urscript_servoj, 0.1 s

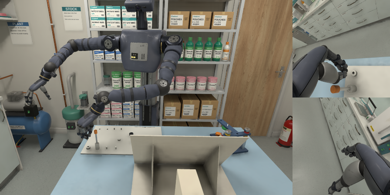R joints -4 86 -17 101 -131 43 -123, 475 -541 185, 0 0 -100, 91 -42 0, 96, tips 15 -12 123, 21 106 124, 4 106 125, -13 107 122, -28 104 102. L joints 51 2 -69 64 36 -51 18, 586 -112 95, 0 0 -100, -75 66 0, 5, tips 14 -35 125, 25 -53 126, 6 -56 125, -10 -41 58, -21 -41 52. Torso joints 921. Base. Camera 1217 436 615, -88 -30 -37, -33 94 1
servoj([-0.0753, 1.5047, -0.3048, 1.7576, -2.2827, 0.7566, -2.1547]) # right
rq_move(0) # right
set_thumb([0.015, -0.012, 0.123]) # right
set_index([0.021, 0.106, 0.124]) # right
set_middle([0.004, 0.106, 0.125]) # right
set_ring([-0.013, 0.107, 0.122]) # right
set_little([-0.028, 0.104, 0.102]) # right
servoj([0.8883, 0.0317, -1.2085, 1.1146, 0.6341, -0.8966, 0.3185]) # left
rq_move(242) # left
set_thumb([0.014, -0.035, 0.125]) # left
set_index([0.025, -0.053, 0.126]) # left
set_middle([0.006, -0.056, 0.125]) # left
set_ring([-0.010, -0.041, 0.058]) # left
set_little([-0.021, -0.041, 0.052]) # left
set_torso([0.921])
set_base([0.000, 0.000, 0.0000])

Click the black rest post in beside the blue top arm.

servoj([-0.0749, 1.5031, -0.3048, 1.7586, -2.2854, 0.7582, -2.1534]) # right
servoj([0.9290, 0.0954, -1.1852, 1.2388, 0.6878, -0.9844, 0.3064]) # left
rq_move(255) # left
set_thumb([0.016, -0.044, 0.122]) # left
set_index([0.023, -0.047, 0.124]) # left
set_middle([0.006, -0.053, 0.124]) # left
set_base([0.000, 0.000, -0.0003])
